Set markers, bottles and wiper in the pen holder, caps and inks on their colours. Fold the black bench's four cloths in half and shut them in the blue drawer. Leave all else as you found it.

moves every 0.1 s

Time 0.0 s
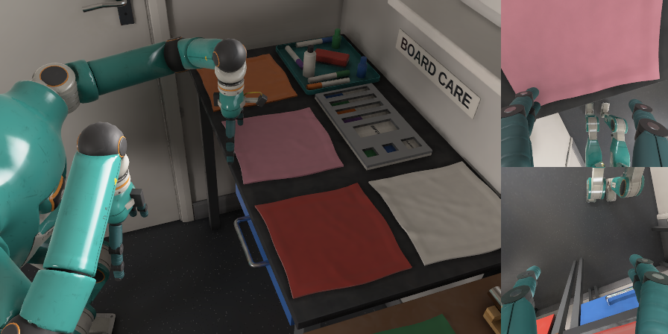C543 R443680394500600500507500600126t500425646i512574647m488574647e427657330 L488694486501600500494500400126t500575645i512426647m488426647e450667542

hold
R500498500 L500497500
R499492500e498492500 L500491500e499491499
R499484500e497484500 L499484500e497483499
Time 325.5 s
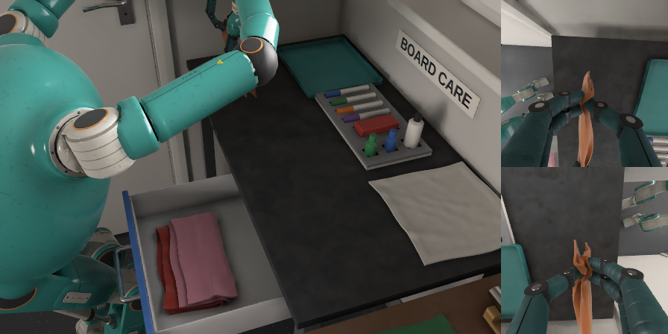C543 R497667532500600501405500469003t500490643i512511645m488511645e501623458 L480662578500600500595500531000t500507643i512492645m488492645e405603569

hold
B499498498
B495494492
B490488485
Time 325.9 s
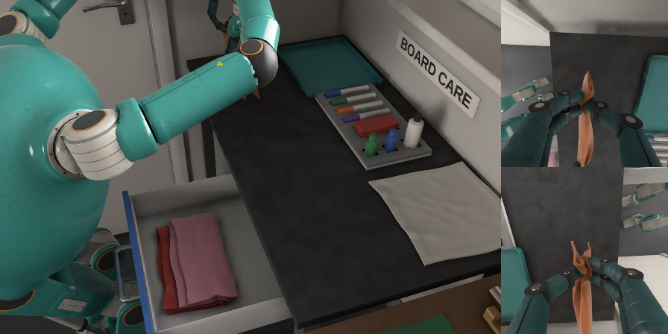C543 R498667528500600500404500471003t500490643i512511645m488511645e501623456 L482662574500600499596500529000t500507643i512492645m488492645e407604567

B485481477
B481476471
B477472465
R500500499i500486494 B475469462
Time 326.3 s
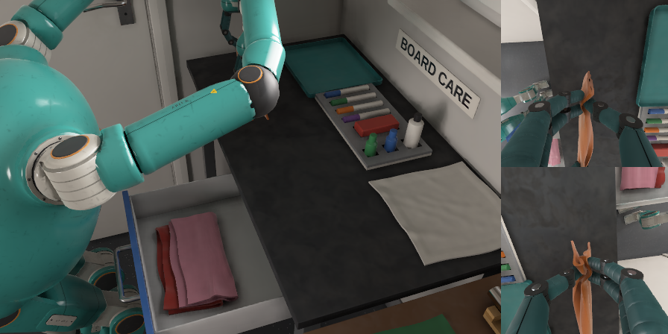C543 R504667502500600500402500480003t500490643i512511645m488511645e501623433 L493662550500600499598500520000t500507643i512492645m488492645e416604552

Lm500513494 B473467459
B472467458
B472467459
Lm500513494 B474469461
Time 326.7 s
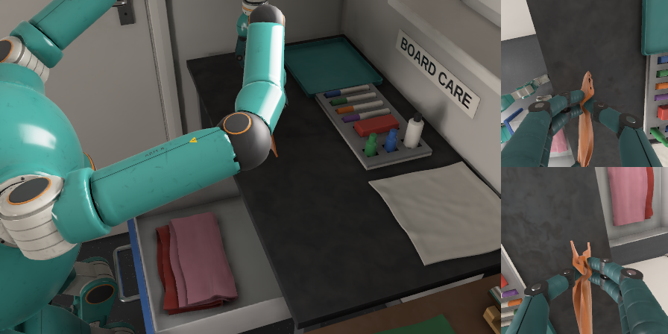C543 R509667466500600501400500492003t500490643i512510645m488511645e497623398 L503662515500600500600500507000t500507643i512492645m488492645e428604527

B477472464
B480476469
B484480475
B488485482
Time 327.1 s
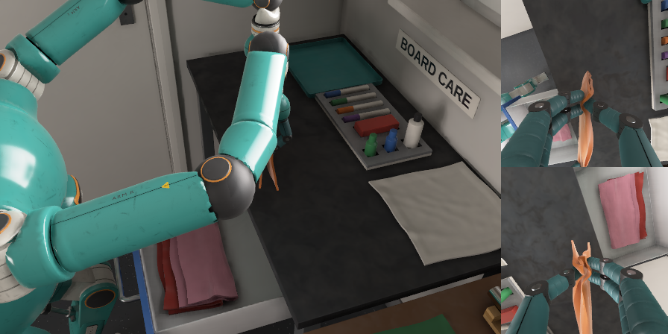C543 R509667442500600501400500501003t500490643i512510645m488511645e490623373 L508662491500600500600500498000t500507643i512492645m488492645e434604508

B493491489
hold
hold
hold
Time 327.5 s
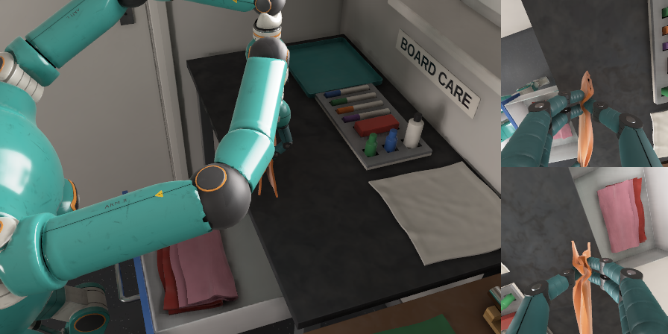C543 R509667439500600501400500503003t500490643i512510645m488511645e489623368 L508662488500600499600500497000t500507643i512492645m488492645e435604504

hold
hold
hold
hold
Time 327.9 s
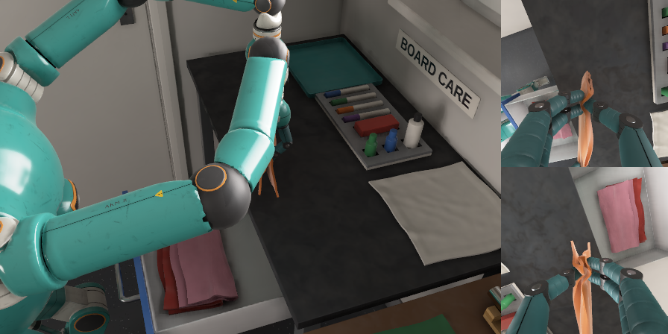C543 R509667439500600501400500503003t500490643i512510645m488511645e489623368 L508662488500600499600500497000t500507643i512492645m488492645e435604504

hold
hold
hold
hold
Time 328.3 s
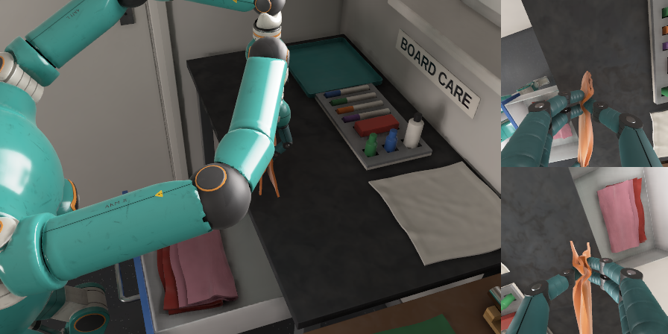C543 R509667439500600501400500503003t500490643i512510645m488511645e489623368 L508662488500600499600500497000t500507643i512492645m488492645e435604504

hold
hold
hold
hold
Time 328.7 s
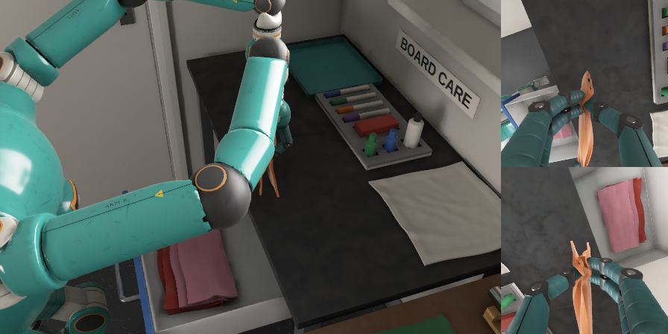C543 R509667439500600501400500503003t500490643i512510645m488511645e489623368 L508662488500600499600500497000t500507643i512492645m488492645e435604504

hold
hold
hold
hold
R499500499 L499500499
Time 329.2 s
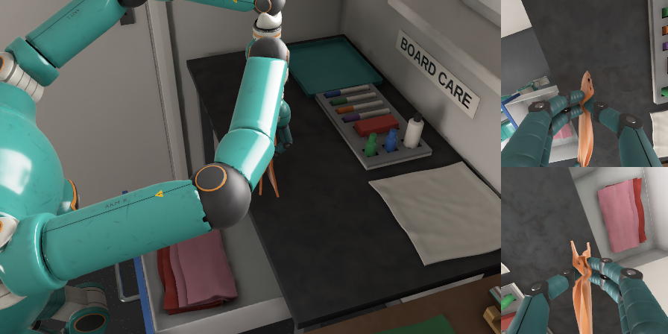C543 R509667439500600501400500503003t500490643i512510645m488511645e489623368 L508662488500600499600500497000t500507643i512492645m488492645e435604504

R495500494500499501500 L494500494500499501500
R491500488500498502500 L488500489500497502500
R488500482500497502500 L481500483500496502500
R485500479500496503500 L477501479500496503500
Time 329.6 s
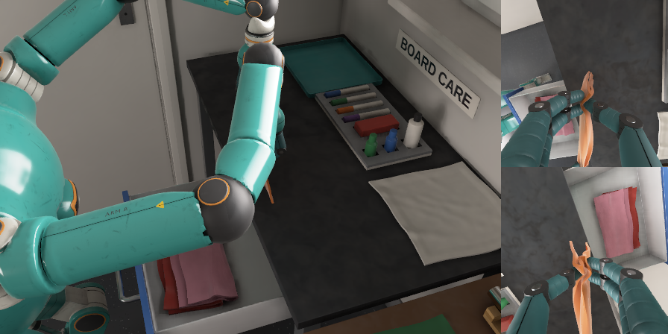C543 R504667433497600501400497498003t500490643i512510645m488511645e490624363 L502662482498600499600502502000t500507643i512492645m488492645e433602506

R483501478499495503500 L476500478500496503500
R483501478499495503500i500486494 L477500478500496503500
R484500478500496503500 L477500478500495503500
R484501478500496503500 L477501477500495504500
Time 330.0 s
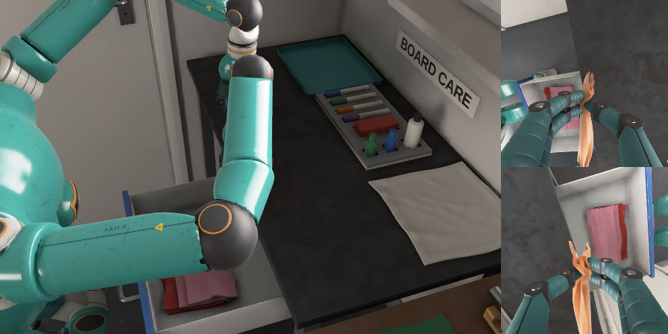C543 R497668423493600500401493491003t500490643i512510645m488511645e491625352 L492663471493600499599507509000t500507643i512492645m488492645e430598507

R483501478499496503500e499499479 L477501478499496504500e496491497
R483501478499496504500e499497479 L477501478499496503500
R483501479499495504500e498501480 L476501478500495503500
R483503479499495503500 L476502479500495504500
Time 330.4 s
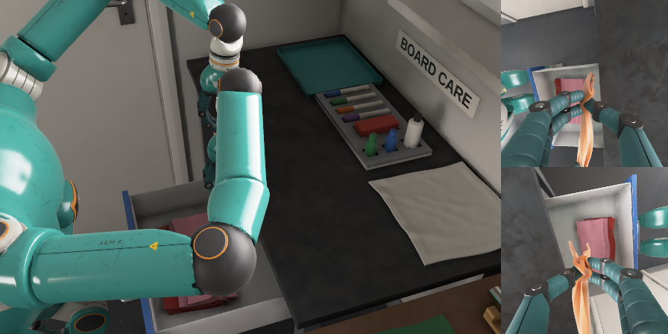C543 R489668413489599498402489484003t500491643i512510645m488510645e491625343 L481663461489599498598511516000t500507643i512492645m488492645e428595506

R483504481500496503500 L477504481500496504500t500483491
R482507482499496504500 L476507482499496504500
R482509484499497505500 L476509483499497504500i500515493
R482510485499497505500 L476510486499497504500
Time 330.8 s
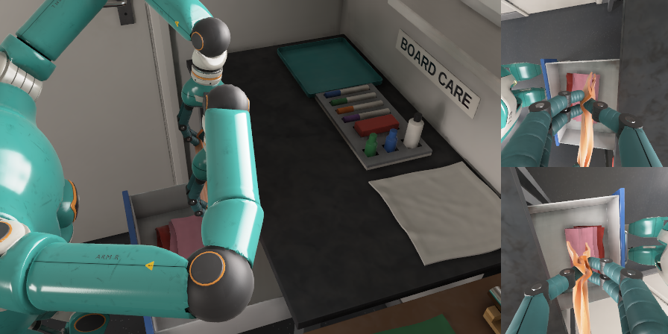C543 R481672406483599497404483480002t500491643i512511645m488510645e490628335 L471667453483599497596517521000t500507643i512492645m488492645e427593505

R481512486499497504500 L477512486499497504500m500514494
R481513487499497504500t500518491 L477512487499497504500
R481513488499497504500e498505491 L476513488499497504500
R481513488499497504500m500485494e498504491 L476513488499497504500e501499499
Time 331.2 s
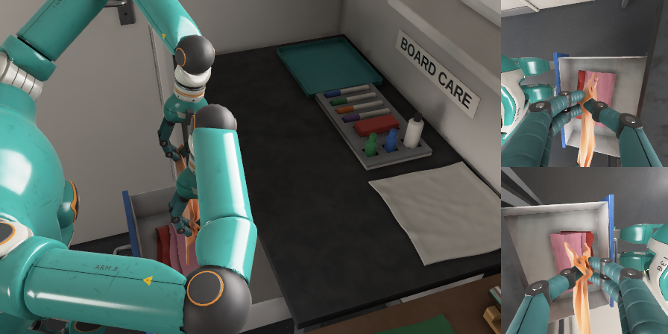C543 R473678400478597494406477476002t500491643i512511645m488511645e489631330 L460672447478597494594523525000t500507643i512492645m488492645e427594506

R481514488499497504500e498505491 L477513487499497505500e502498497
R482514488499497505500 L477513487499497505500
R482516488498497505500i500484493m500485493 L477516488499497504500
R484516490499497504500 L480516489499497504500
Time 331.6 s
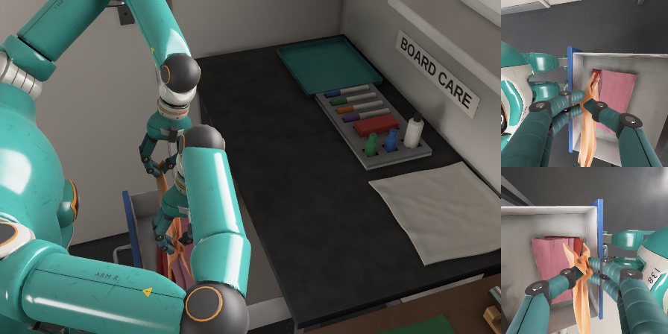C543 R465684395472596491409471472002t500491643i512511646m488510646e488634326 L450679441472596492591529528000t500507643i512492645m488492645e429594504

R488515492499498503500 L485515492499498504500
R491514494499499502500 L489514495
R492514496500500502500 L492514497499500501500
R493514496500500502500 L493514497499500502500
